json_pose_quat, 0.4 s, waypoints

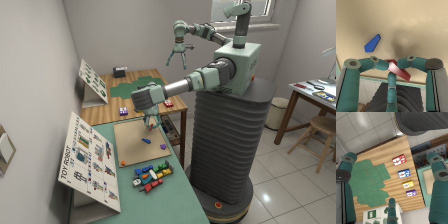R 441 -102 310, 0 0 -100, 0 100 0, 142, tips 0 -82 147, 71 41 147, -71 41 147. L 377 342 45, -9 30 -95, 97 -21 -16, 20, tips 0 20 133, 13 -8 131, -17 -10 133. Base. Camera -230 1049 748, 47 -70 -54, -83 -55 -1
{"right": {"position": [0.441, -0.102, 0.310], "rotation": [0.002, -0.001, -1.000, 0.000], "gripper": 0.142, "thumb": [0.000, -0.082, 0.147], "index": [0.071, 0.041, 0.147], "middle": [-0.071, 0.041, 0.147]}, "left": {"position": [0.377, 0.342, 0.045], "rotation": [0.148, -0.776, -0.611, -0.059], "gripper": 0.020, "thumb": [0.000, 0.020, 0.133], "index": [0.013, -0.008, 0.131], "middle": [-0.017, -0.010, 0.133]}, "base": [0.000, 0.000, 0.000]}

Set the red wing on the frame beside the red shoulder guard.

{"right": {"position": [0.441, -0.101, 0.310], "rotation": [0.002, -0.001, -1.000, 0.001]}, "left": {"position": [0.340, 0.403, 0.065], "rotation": [0.161, -0.592, -0.790, -0.024], "gripper": 0.017, "thumb": [0.000, 0.017, 0.132], "middle": [-0.015, -0.007, 0.131]}}
